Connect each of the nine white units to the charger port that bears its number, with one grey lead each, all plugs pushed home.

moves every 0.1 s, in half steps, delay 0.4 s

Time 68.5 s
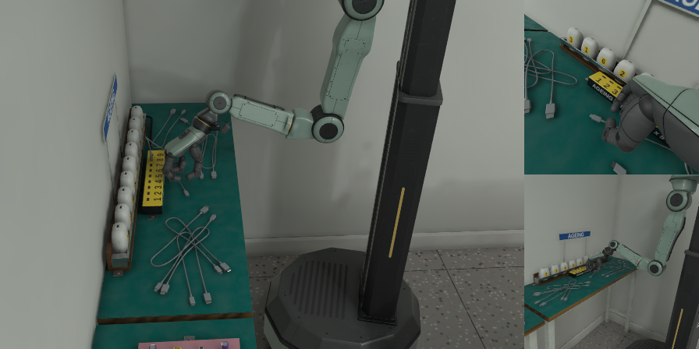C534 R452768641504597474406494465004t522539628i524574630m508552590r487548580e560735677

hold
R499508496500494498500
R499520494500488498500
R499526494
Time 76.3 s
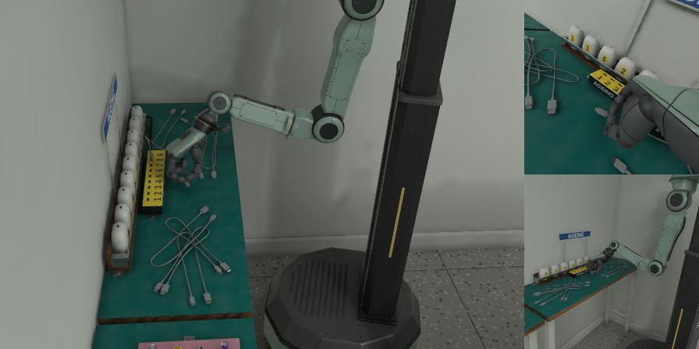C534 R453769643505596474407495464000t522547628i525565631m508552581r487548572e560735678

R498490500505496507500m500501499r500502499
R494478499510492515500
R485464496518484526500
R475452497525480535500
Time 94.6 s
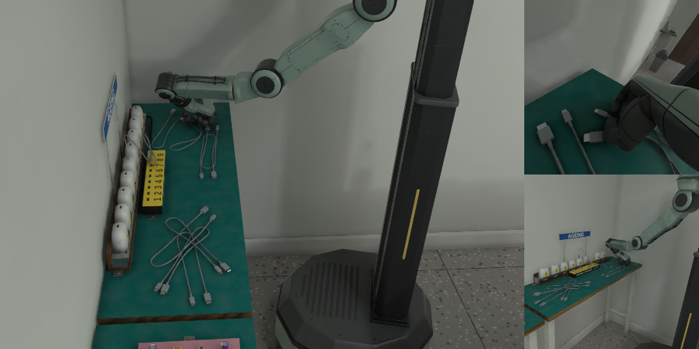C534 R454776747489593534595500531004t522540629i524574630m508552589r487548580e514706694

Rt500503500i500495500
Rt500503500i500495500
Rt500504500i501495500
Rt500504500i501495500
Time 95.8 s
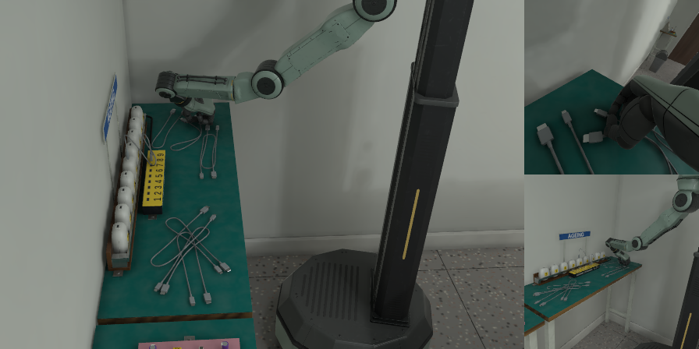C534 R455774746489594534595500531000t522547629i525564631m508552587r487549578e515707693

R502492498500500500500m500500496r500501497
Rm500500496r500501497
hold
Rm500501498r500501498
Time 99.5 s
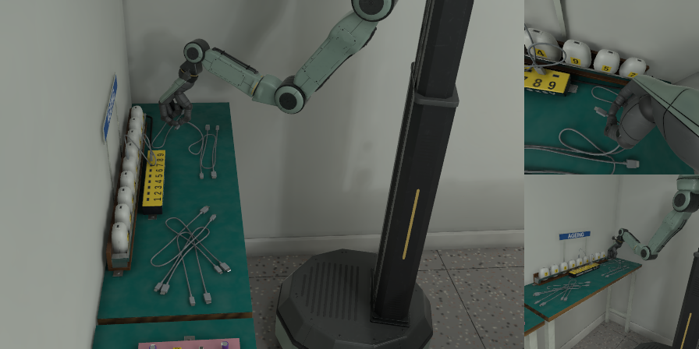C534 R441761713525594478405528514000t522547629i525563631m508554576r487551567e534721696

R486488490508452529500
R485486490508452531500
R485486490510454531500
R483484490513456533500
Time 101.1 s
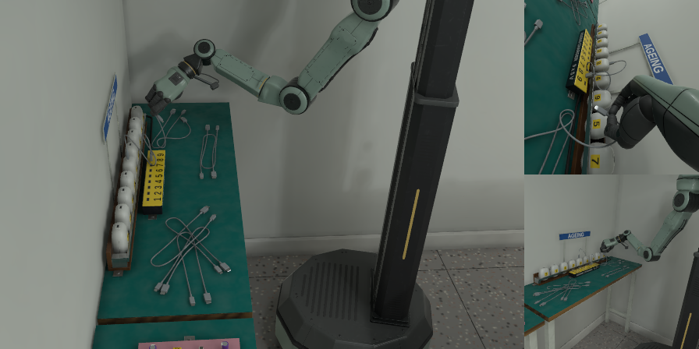C534 R420744705433575502475480405000t522547629i525563631m508554576r487551567e538722699

R462492501520486546500i501493496
R468506500515492532500t501506497i501495497
R478518499508498517500t501505497
R486516498505500507500
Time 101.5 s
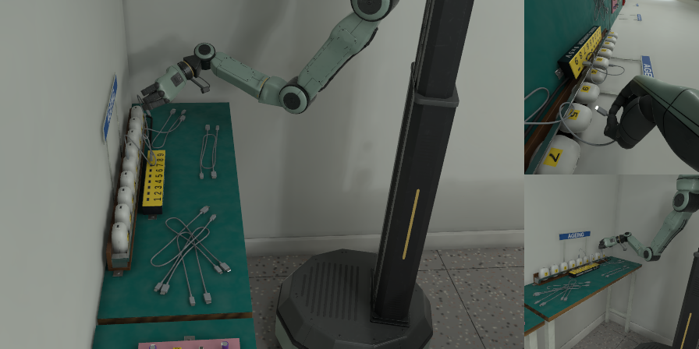C534 R410736704409541498499492400000t522547629i525563631m508554575r487551567e537722699

R494510499503500504500m500500501
R498504498
Rr500500501
R500502500
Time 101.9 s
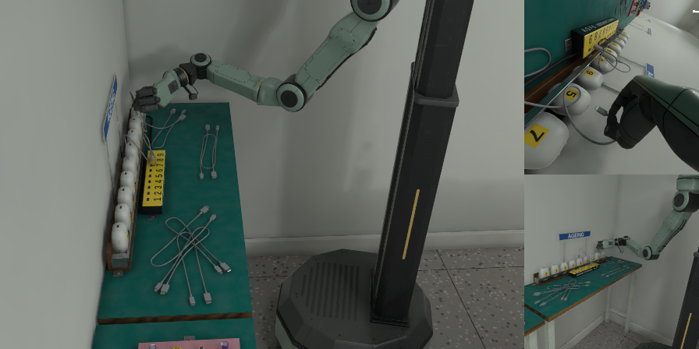C534 R405738704403526497503500400000t522547629i525563631m508554575r487551567e535720700

hold
hold
hold
hold
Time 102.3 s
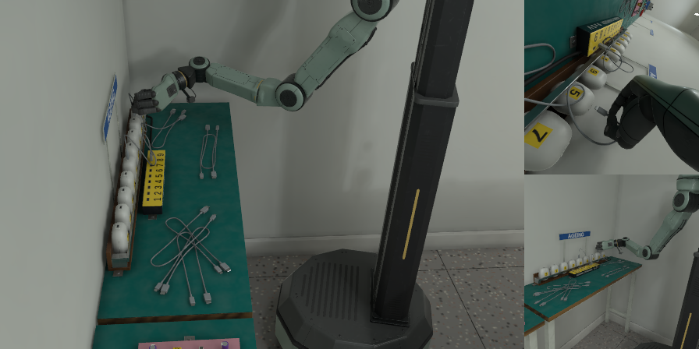C534 R404739704403525497503501400000t522547629i525563631m508554576r487551568e535720700

R496502499503502506500
R494504499504506512500
R498508498503506508500
R500510500
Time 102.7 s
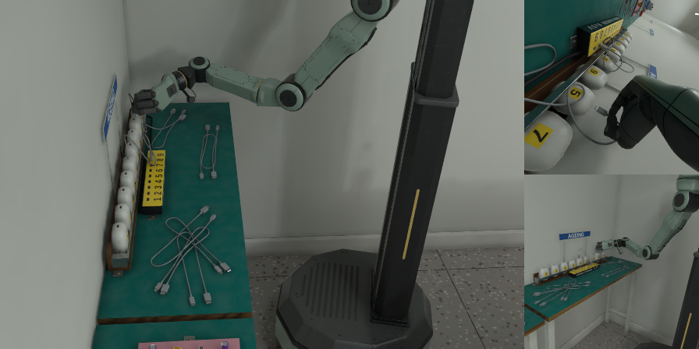C534 R404739704403525497503501400000t522547629i525563631m508554576r487551568e535720700

R500512500500500502500
R500514500
R500514500t501506497
R500516500t501507497i501494497
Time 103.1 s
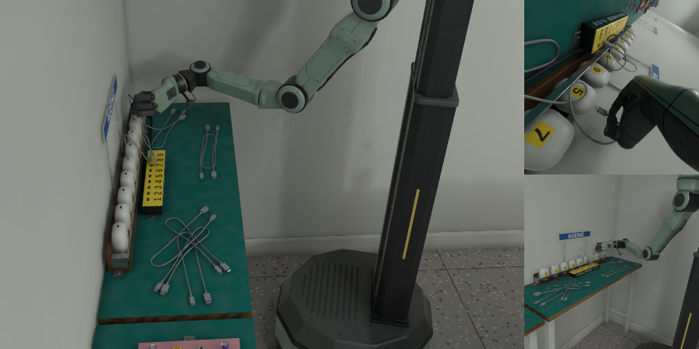C534 R403740704402520501500503400000t522547629i525563631m508554576r487551568e536721698

Rt502508496i501493496r500500499
R502512500t503509496
R502512500t504510495i502492495m500500499
Ri502491494
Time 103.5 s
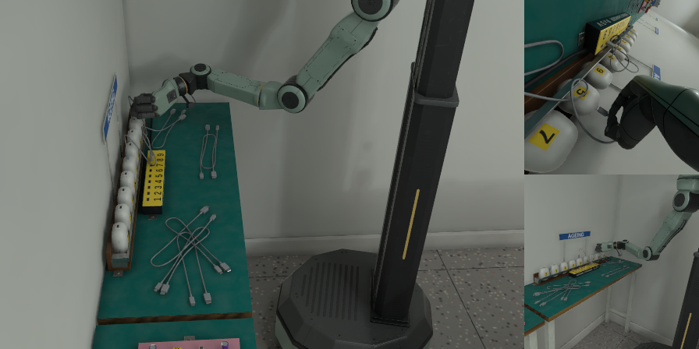C534 R403742704402518501500503400000t520547629i525563631m508554576r487551568e536721699

hold
hold
R500516500t504515491i503486491m500500501
R500518500t505519488i504483488
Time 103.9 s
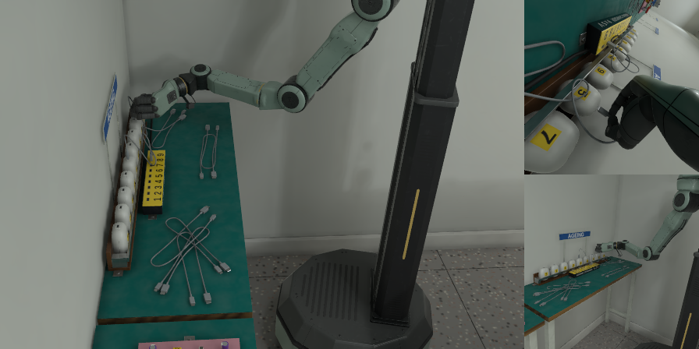C534 R403742704402518501500503400000t520547629i525563631m508554576r487551567e536721699

R502520500
Ri504482488
Rm500500499
hold
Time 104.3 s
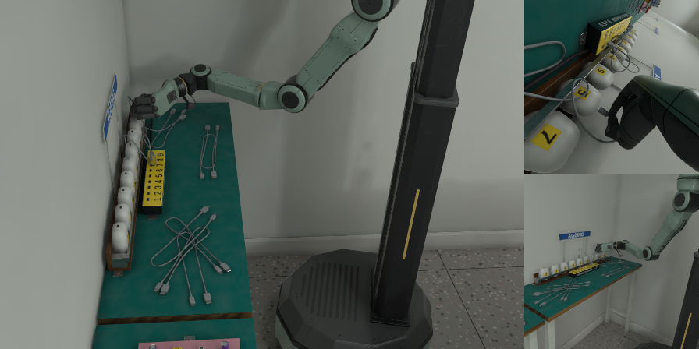C534 R403742704402518501500503400000t520547629i525563631m508554576r487551567e536721699

hold
R504524497
R506526499
R506528499
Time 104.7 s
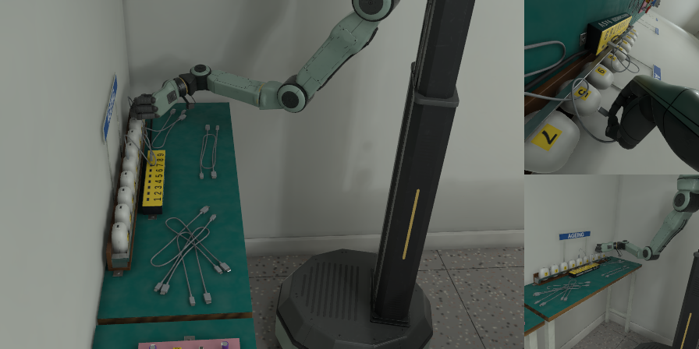C534 R403742704402518501500503400000t520547629i525563631m508554575r487551567e536721699

R502524500
R502526500
hold
R500528500
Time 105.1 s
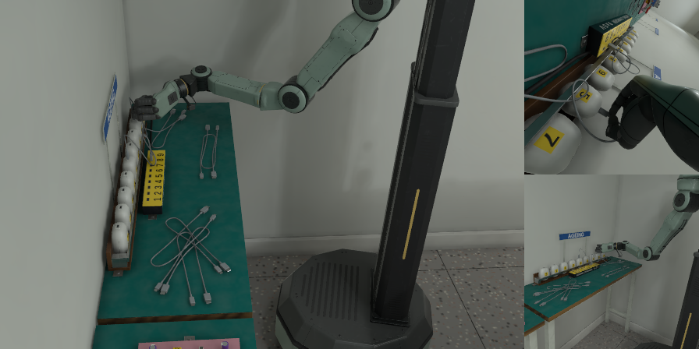C534 R404743704402518501500503400000t519547629i525563631m508554575r487551567e537721699

hold
hold
R500518500
R500510500i504482488
R500504500t505513492i503488491m500499503r500499502
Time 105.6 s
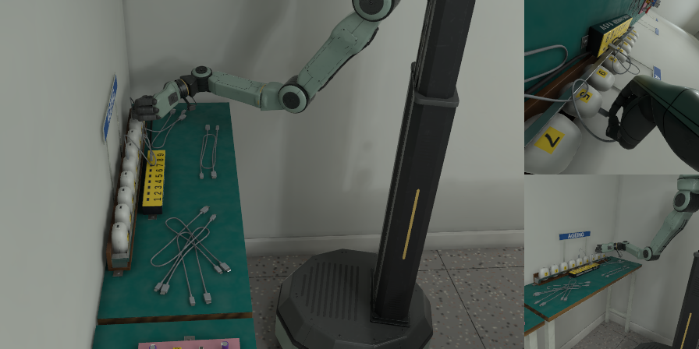C534 R404743704402518501500503400000t519547629i525563631m508554575r487551567e537721699

R500500500t504507496i501495496m500498509r500497507
R500498500t503498499i499505499m499498512r500497509
R502498500t503493500i499509500m499500506r500499507
R502498500t503490500i499512500m500500503r500500506
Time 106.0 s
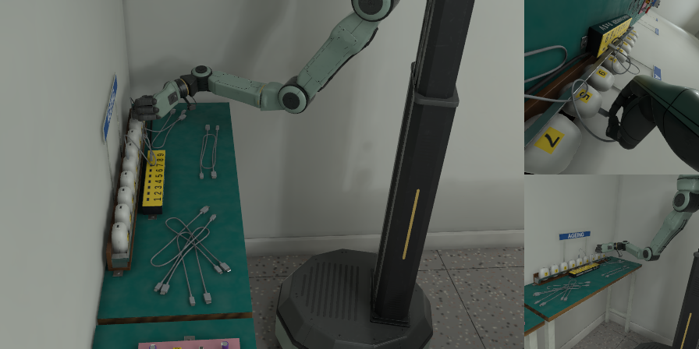C534 R404743704402519501500503400000t519547629i525563631m508553577r487550569e537722698

Rt501493500i499506500m500500503
Rt500498500m500500503
Ri500499500m500501502
hold
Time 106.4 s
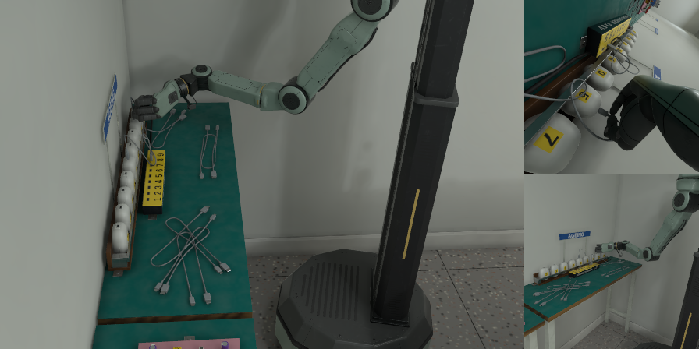C534 R404743704402519501500503400001t522541629i524572631m508552586r487548578e537722698

hold
R508492499500500498500
R520484499497500494500
R530486496492500483500
R535494491488502473500
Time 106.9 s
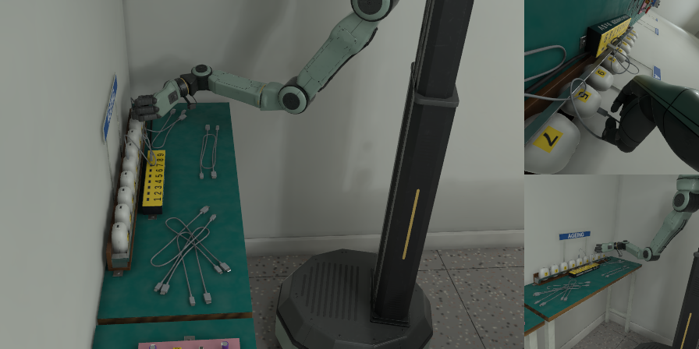C534 R404743704402519501500503400004t523539629i524574631m508553589r487548580e537722698

R539512489485506462500
R539526489479512452500
R537530493479516448500
R538534495481520448500
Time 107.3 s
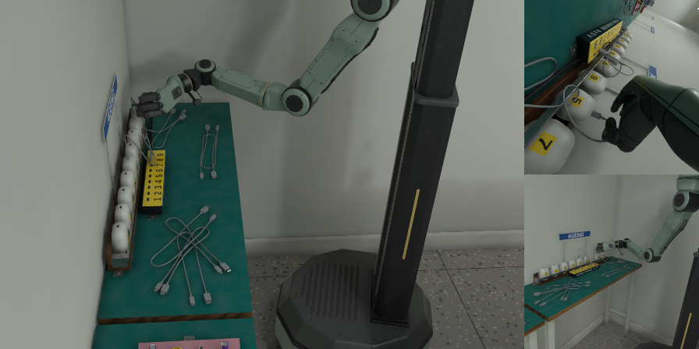C534 R412741702406535500498496400004t522539629i524574631m508553589r487548580e541724697

R536534499481524450500
R533532502483528452500
R531530502484530454500
R531528504484532456500
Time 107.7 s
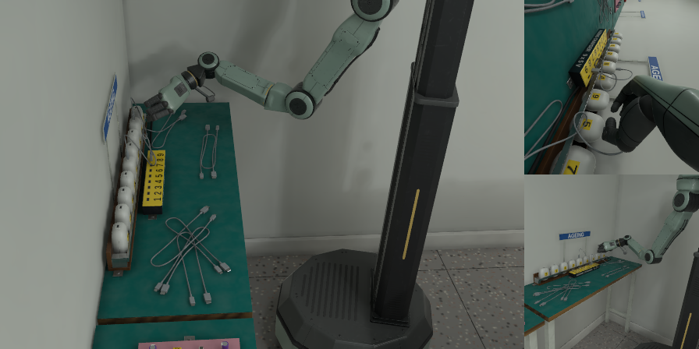C534 R420748701424564503484486402004t522539629i524574631m508553589r487548580e543725695

R529526506486536457500
R527524508486540459500
R527522508487542461500
R525520509489544463500
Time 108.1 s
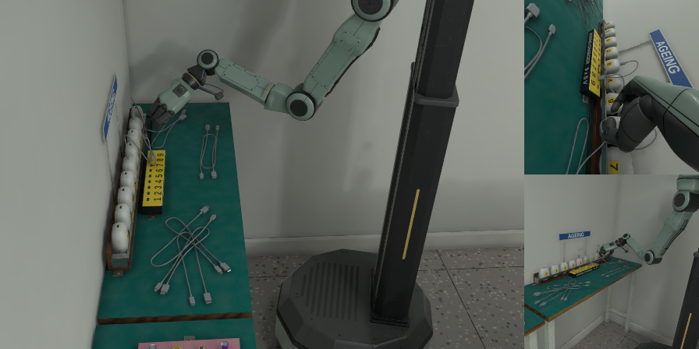C534 R429757702453588508456484412004t523539629i524574631m508553589r487548580e543725694

R523516509491546465500
R522514511491546467500
R520514511492548469500
R520512511494550473500
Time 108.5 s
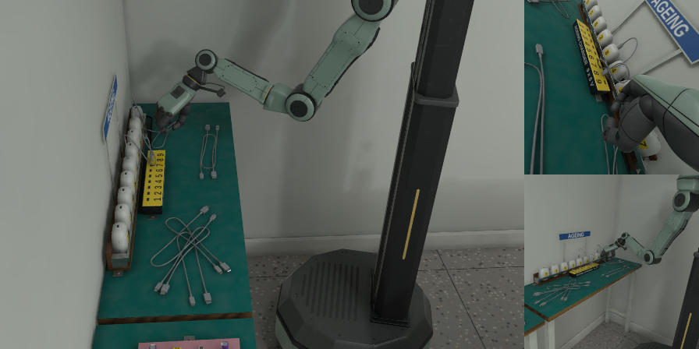C534 R437763704487599508424496435004t522539629i524574631m508553589r487548580e542725693

R516510512495552476500
R514510512495552476500
R512508513497554478500
R512506514500554482500
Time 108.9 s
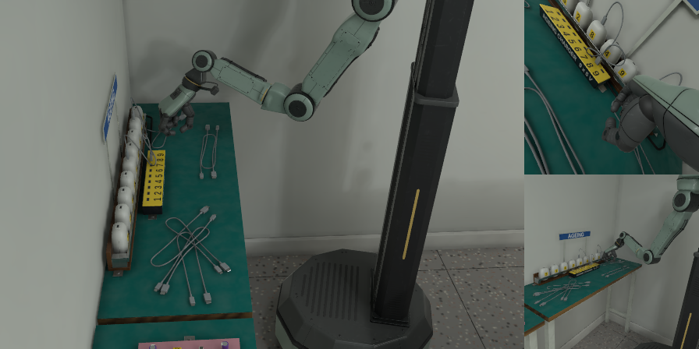C534 R442765707510599503407511464004t522539629i524574631m508553589r487548580e541725692

R510506515500554486500
R508504515502556486500
R504504518504556487500
R503504520505556491500
